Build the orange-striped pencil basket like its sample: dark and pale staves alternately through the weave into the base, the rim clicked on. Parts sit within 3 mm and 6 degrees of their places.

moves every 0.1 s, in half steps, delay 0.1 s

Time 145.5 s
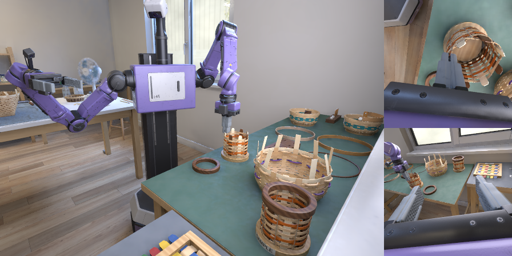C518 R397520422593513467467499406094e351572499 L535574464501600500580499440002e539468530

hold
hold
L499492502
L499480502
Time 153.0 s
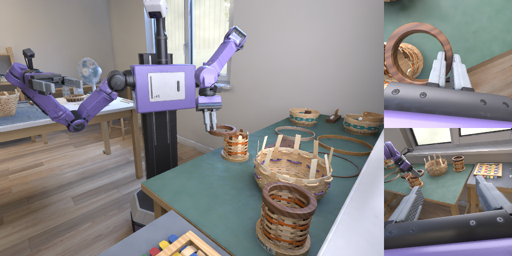C518 R397520422593513467467500406094e351572499 L519565442508590458402500479014e551475529

L574500553
L545500533
L522500515501498498500
L509500506
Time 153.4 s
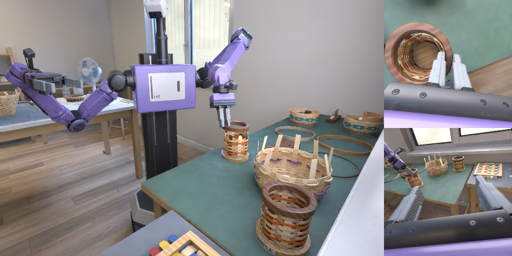C518 R397520422593513467467499406094e351573499 L533564452510590459403499475014e561475541

hold
hold
hold
L500508500
L499516502502500501500
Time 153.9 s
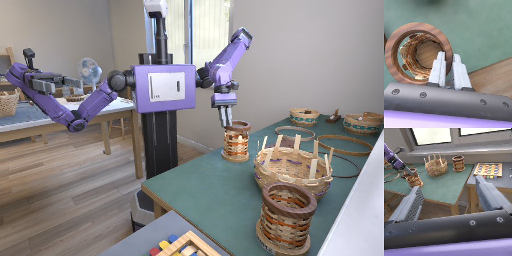C518 R397520422593513467467499406094e351573499 L533564452511590459403500475014e561475541

L499524502
L499526502
L500524500
L500522500
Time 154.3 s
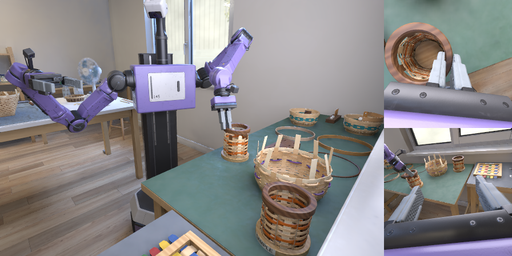C518 R397520422593513467467500406094e351573499 L533568453510591460403500475014e560476539

L500520500
L502518501
hold
hold
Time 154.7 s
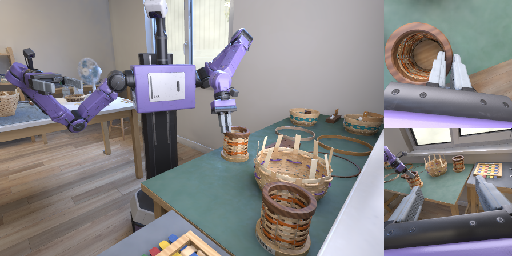C518 R397520422593513467467500406094e351573499 L533571453510591460403500475014e560476538

hold
hold
L500500500499500502516
hold
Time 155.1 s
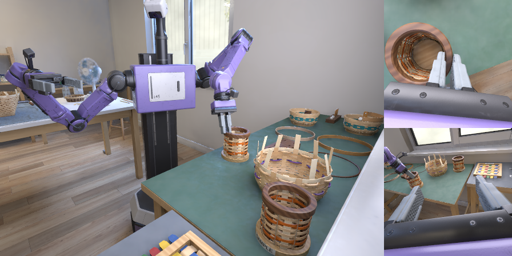C518 R397520422593513467467500406094e351573499 L533571453510591459403500475022e560476538

hold
hold
L500494500500500500540
L500482500500500500540
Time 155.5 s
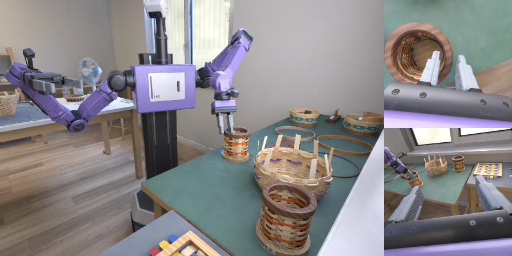C518 R397520422593513467467500406094e351573499 L533571453510591459403499475060e560477538

L506470500501500498526
L518462503
L540466503
L561478505
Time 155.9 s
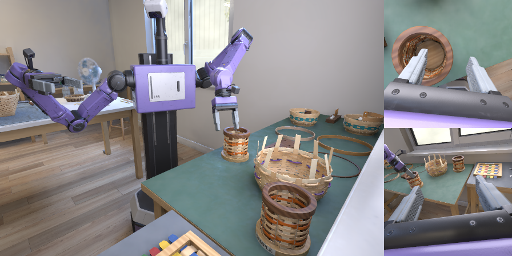C518 R397520422593513467467500406094e351573499 L536566453510591459403500475070e562476542

L567496505e538522530
L552510504e529522518
L532520502e517518505
L513524501e506510496
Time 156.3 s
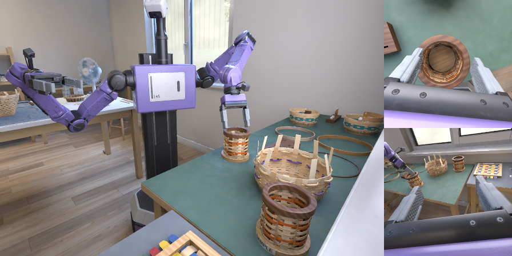C518 R397520422593513467467499406094e351573499 L545567453510591460403500475086e567479545

L504524500e501506492
L500522500e500504489
L500522500e502504490
L502522501500500500500e501506492
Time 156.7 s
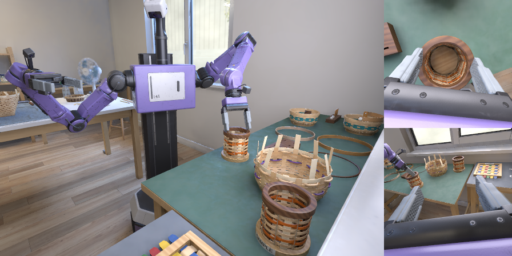C518 R397520423593513467467499406094e351572499 L545568453511590459403500475086e567479545

hold
hold
hold
hold
L502506501
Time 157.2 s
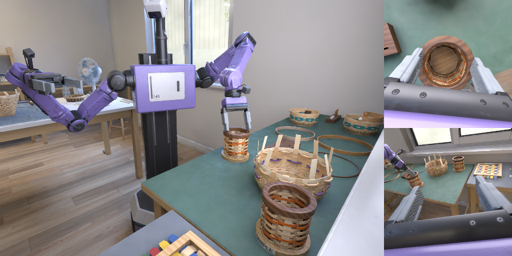C518 R397520423593513467467499406094e351573499 L545568453511590458403500475086e567479545

L502494501
L500484500
L494476500502500501460
L472478500500500500460
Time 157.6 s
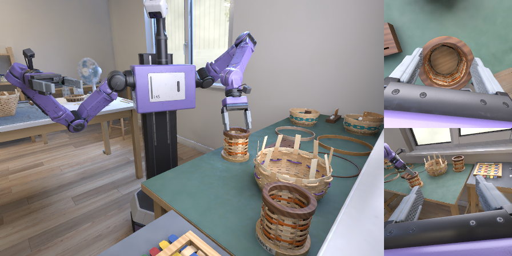C518 R397520422593513467467500406094e350573499 L545567453511591459403500475086e567479546

L449486497500500500460
L438496494500500500482
L438504493
L455516495
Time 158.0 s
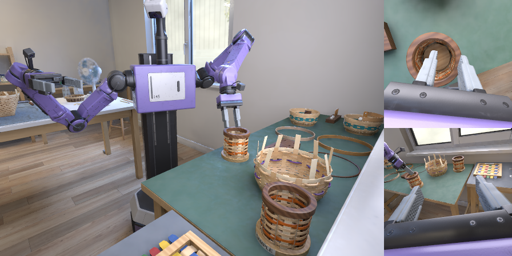C518 R397520422593513467467500406094e350572499 L538565453511591459403500475038e563476544

L475530499
L491536501e496508479
L497536501e501512481
L499524502
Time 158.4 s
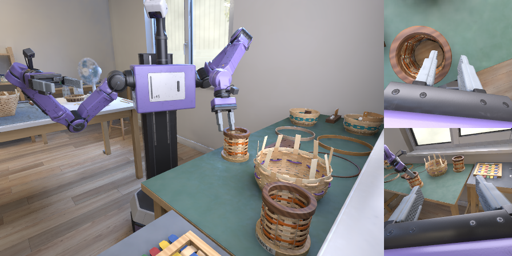C518 R397520422593513467467500406094e351573499 L533570452511591459403500475038e560476538

hold
hold
hold
hold
L500500500500500500462
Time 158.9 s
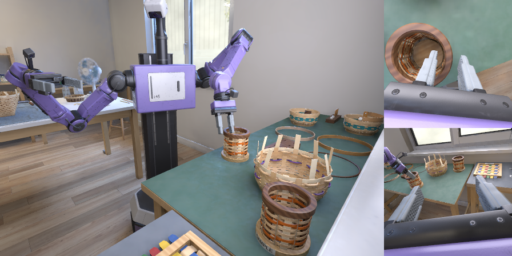C518 R397520422593513467467500406094e351572499 L533572453511591459403500475038e560476538

hold
L500500500
hold
hold
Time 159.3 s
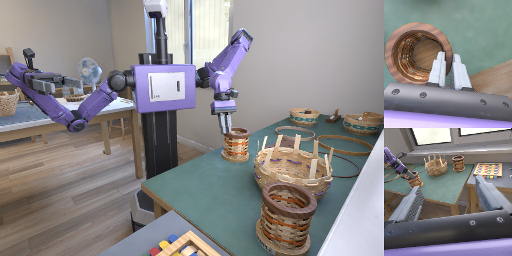C518 R397520422593513467467500406094e351572499 L533572453510591459403500475014e560476538

hold
L500496500
L500492500
L500488500
hold
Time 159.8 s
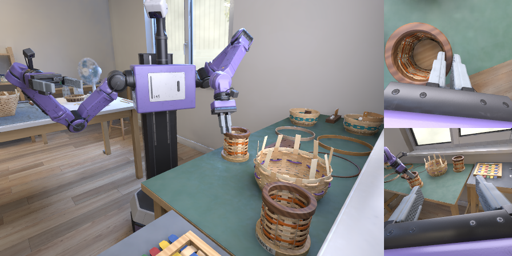C518 R397520422593513467467500406094e351572499 L533571452510591459403500475014e560476538

hold
hold
L502498501
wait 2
L500504500
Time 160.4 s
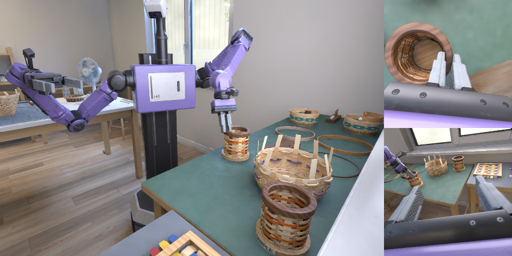C518 R397520422593513467467500406094e351572499 L533570452510591459403500475014e560476539

L500510500
L500510500501500498500
L500506500501500498526
hold
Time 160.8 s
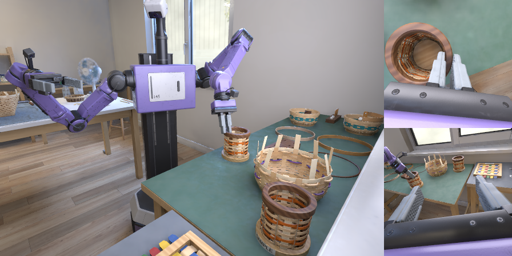C518 R397520422593513467467500406094e351572499 L533571452510591459403500475014e560476538

L499500502500500500500
hold
L500500500
L500492500
L500480500
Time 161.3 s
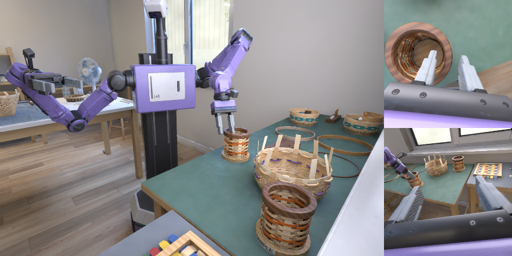C518 R397520422593513467467500406094e351572499 L533572452511591459403500475040e560476538

L500456500
L500434500
L500408500
L500394500
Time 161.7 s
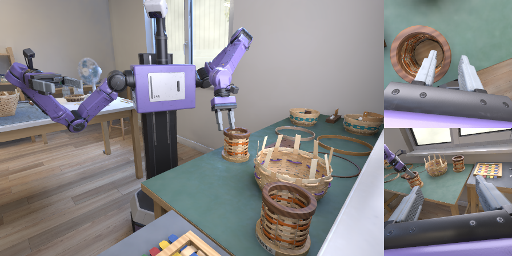C518 R397520422593513467467500406094e351572499 L533564452511591459403500475040e560474542

L500394500e503484540
L500404500e504488534
L500428500
L500450500
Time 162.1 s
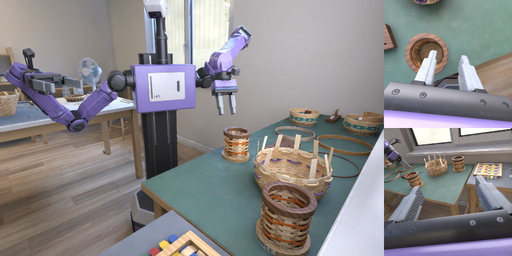C518 R397520422593513467467500406094e351572499 L533548452511591459403500475040e561472548

L500472500
L500488500
hold
hold
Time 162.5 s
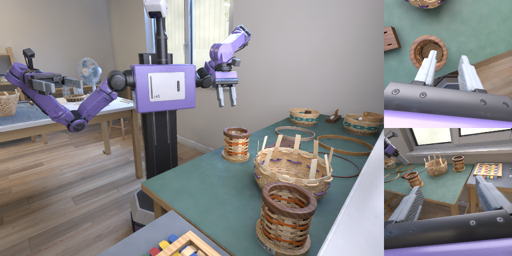C518 R397520422593513467467500406094e351572499 L533543452511591459403500475040e560471549

hold
hold
hold
hold
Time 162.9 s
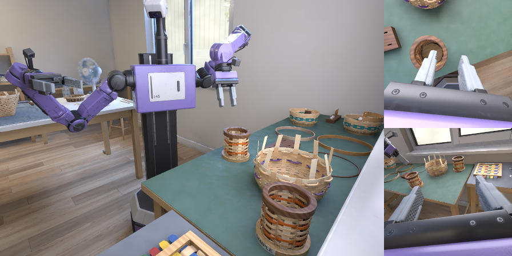C518 R397520422593513467467500406094e351572499 L533543452511591459403500475040e560471549

hold
hold
hold
hold
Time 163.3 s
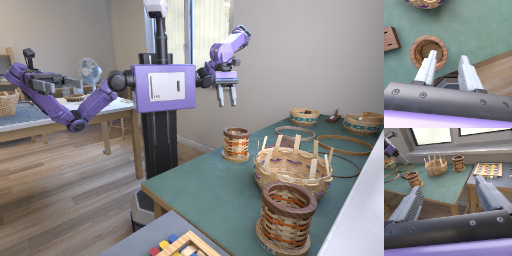C518 R397520422593513467467500406094e351572499 L533543452511591459403500475040e560471549

done
